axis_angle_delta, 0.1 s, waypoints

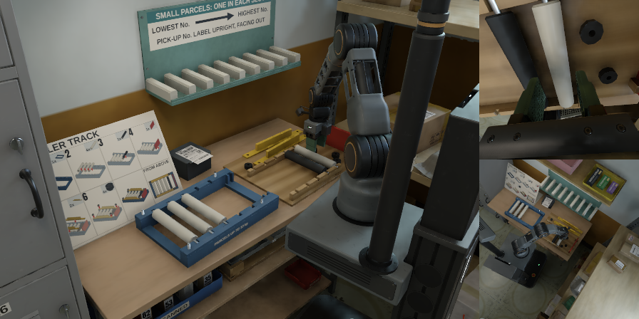R 376 -301 84, 0 1 -100, -12 -99 0, 45. Base. Camera -284 970 852, 54 -67 -51, -78 -63 1

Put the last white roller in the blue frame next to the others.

position: 0.0 0.0 -0.7; rotation: -0.99 -0.14 -0.07 0.3
base: 0.1 0.0 0.0
